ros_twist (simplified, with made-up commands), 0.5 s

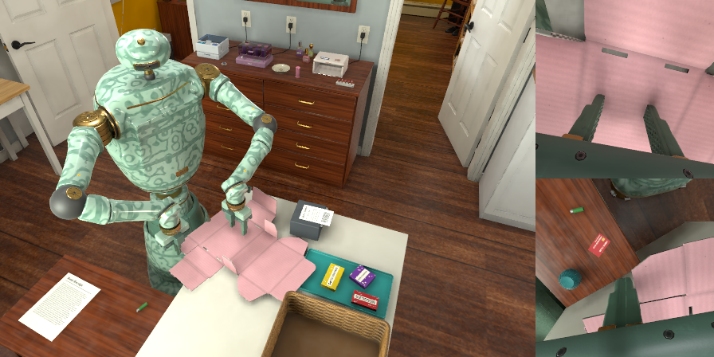R 373 -215 13, 0 0 -100, -2 100 0, 0. L 457 8 15, 0 0 -100, 100 3 0, 52. Base. Camera 1188 -604 1088, -52 55 -66, 73 68 -1

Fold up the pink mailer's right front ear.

right_twist: {linear: {x: 0.000, y: 0.001, z: -0.002}, angular: {x: 0.00, y: 0.00, z: 0.00}}
right_gripper: {position: 0.000}
left_twist: {linear: {x: -0.001, y: 0.001, z: -0.002}, angular: {x: 0.00, y: 0.01, z: 0.00}}
left_gripper: {position: 0.055}
cmd_vel: {linear: {x: 0.000, y: 0.000}, angular: {z: 0.000}}
